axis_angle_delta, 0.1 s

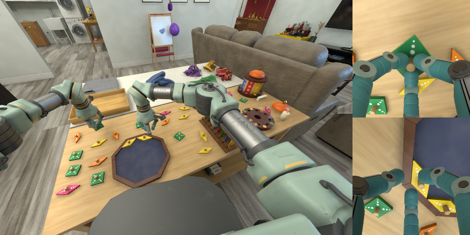R 565 34 81, 1 -3 -100, -52 86 -3, 20, tips 0 -18 147, 16 9 147, -16 9 147. L 675 329 78, 15 4 -99, 46 -89 3, 8, tips 0 12 146, 11 -6 146, -10 -6 146. Base. Head -12 43. Camera 108 -14 583, 71 -15 -68, -21 -98 0

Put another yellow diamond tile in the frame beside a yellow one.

right position: -1.2 -7.5 0.7; rotation: -0.64 -0.01 -0.77 3.3; gripper: 2.0; thumb: 0.0 0.0 0.0; index: 0.0 0.0 0.0; middle: 0.0 0.0 0.0
left position: -3.4 -5.3 0.9; rotation: -0.08 0.13 0.99 5.1; gripper: 0.0; thumb: 0.0 -0.4 -0.1; index: -0.7 0.4 -0.4; middle: 0.7 0.4 -0.4
base: 0.0 0.0 0.0
